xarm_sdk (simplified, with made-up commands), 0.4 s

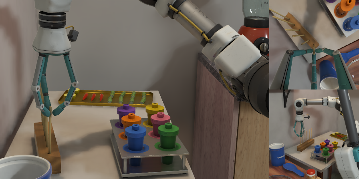R 639 -210 957, 5 -5 -100, -34 94 -7, 9, tips 0 -11 198, 9 5 198, -9 5 198. Camera 657 807 1301, -20 -94 -28, -98 21 1
arm.set_servo_cartesian([638.6, -209.9, 956.5, -176.0, 1.9, -160.1])
arm.set_gripper_position(43)
arm.move_thumb(0.0, -11.5, 198.1)
arm.move_index(8.8, 5.2, 198.3)
arm.move_middle(-9.3, 5.1, 198.0)

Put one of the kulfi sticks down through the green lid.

arm.set_servo_cartesian([639.2, -209.4, 954.7, -176.1, 1.9, -160.1])
arm.set_gripper_position(27)
arm.move_thumb(0.0, -8.1, 199.7)
arm.move_index(7.4, 4.3, 199.9)
arm.move_middle(-7.9, 4.3, 199.7)
